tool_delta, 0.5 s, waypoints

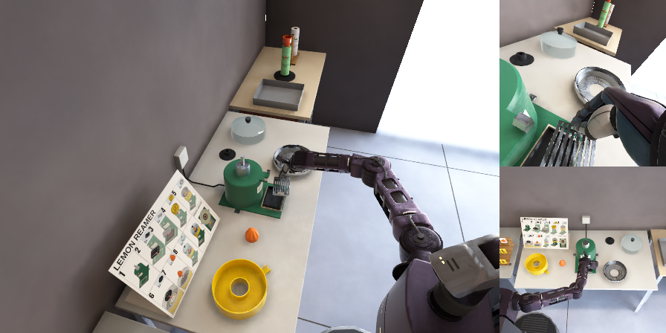R 127 971 894, -40 91 -5, 27 18 95, 0, tips 12 34 104, 20 42 105, 5 45 105, -8 36 47, -18 35 42. Base. Camera 1823, -1 72 70, 100 2 0

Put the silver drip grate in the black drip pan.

R504495541492505526501t512541469i493479487m498479486r500499501l500499501 B500500500
